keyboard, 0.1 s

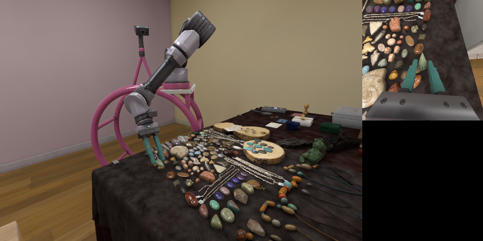R -97 327 622, 34 80 -49, -82 0 -57, 27. Camera 374, -1 28 96, 100 3 0

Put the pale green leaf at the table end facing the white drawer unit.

> a18 r1 s2 e4 x2
